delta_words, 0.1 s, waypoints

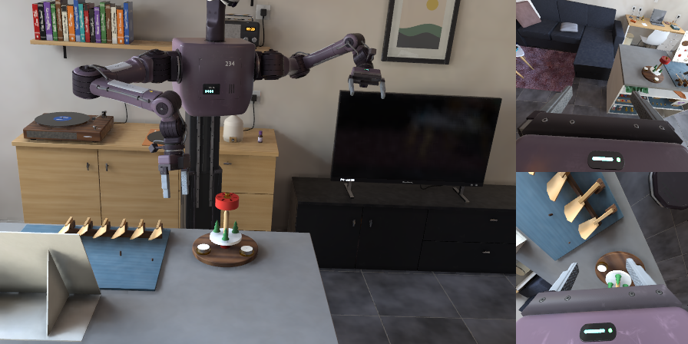R -223 687 1569, 10 95 -30, 47 22 86, 90. L 447 435 2033, -1 53 -85, -100 -5 -2, 110. Base. Camera 855, 2 36 93, 100 -5 0

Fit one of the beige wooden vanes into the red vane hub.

R left 12 down 17 away 5 tipaway 1 cw 12 tipright 3 L left 1 tipaway 0 B500500500
